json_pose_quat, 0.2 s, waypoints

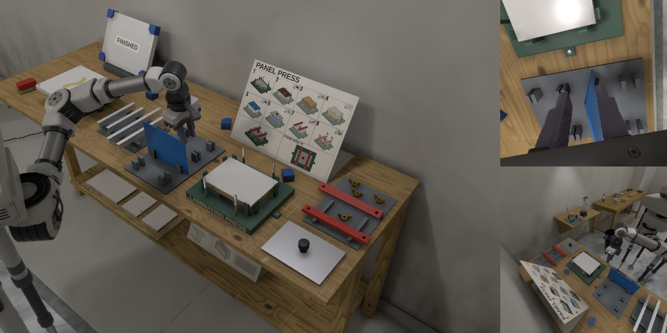R 710 130 185, 11 5 -99, -90 -42 -13, 27. Base. Camera 370 -978 1029, 34 68 -65, 89 -45 -1
{"arm": {"position": [0.710, 0.130, 0.185], "rotation": [0.054, -0.841, 0.538, -0.033], "gripper": 0.027}, "base": [0.000, 0.000, 0.000]}

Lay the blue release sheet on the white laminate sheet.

{"arm": {"position": [0.701, 0.174, 0.195], "rotation": [0.014, -0.841, 0.542, -0.003]}}
